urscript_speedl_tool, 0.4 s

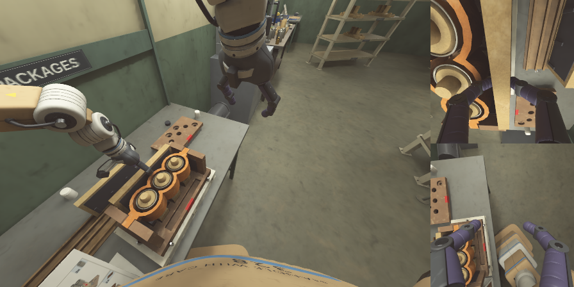R 77 187 291, 25 90 35, 81 -1 -58, 69, tips 0 -43 146, 0 42 147. L -266 466 291, 14 98 13, -90 7 43, 21, tips 0 17 145, 0 -20 146. Base. Camera 688, 0 74 68, 100 0 0

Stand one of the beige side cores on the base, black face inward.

speedl(in_tool([0.000, -0.001, 0.000, 0.00, 0.00, 0.00]), a=5) # right
rq_move(115) # right
set_thumb([0.000, 0.000, 0.000]) # right
set_index([0.000, 0.000, 0.000]) # right
speedl(in_tool([0.003, 0.008, 0.015, 0.06, 0.00, -0.01]), a=5) # left
rq_move(244) # left
set_thumb([0.000, 0.000, 0.000]) # left
set_index([0.000, 0.000, 0.000]) # left
set_base([0.000, 0.000, 0.000])
